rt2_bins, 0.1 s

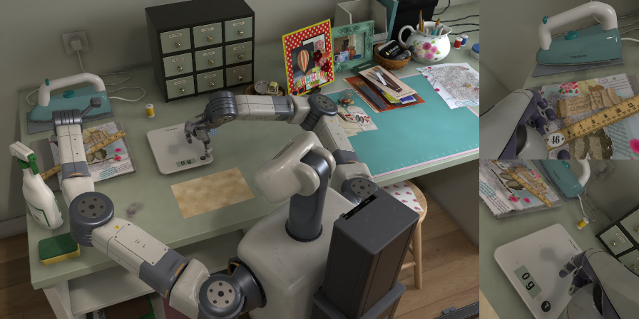R 560 -81 373, 0 0 -100, 100 5 0, 47, tips 15 4 124, 15 89 125, 6 44 74, -10 41 66, -22 39 60. L 798 189 370, 4 -26 -96, -99 -14 0, 28, tips 16 -17 106, 16 -77 107, 7 -44 74, -10 -40 66, -21 -39 59. Base. Camera -391 543 1344, 57 -47 -67, -64 -77 -1

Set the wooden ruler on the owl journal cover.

0 128 128 128 128 128 128 129 128 128 128 128 128 128 128 128 128 128 128 128 128 128 128 114 132 135 132 129 128 179 128 128 128 128 128 128 128 128 128 128 128 128 128 128 128 128 128 128
